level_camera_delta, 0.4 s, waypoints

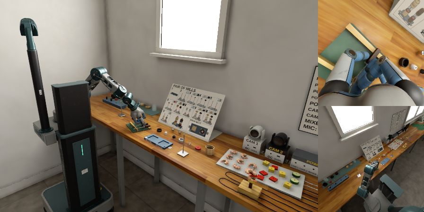R -115 676 1501, 41 88 22, 47 0 -88, 21, tips 0 -20 157, -23 0 98, 0 20 158, 14 0 132. Base. Camera 1558, 1 33 94, 100 -2 0

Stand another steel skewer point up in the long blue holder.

R500500500500500500488t500506500i499500501m500494500r503500498 B500500500
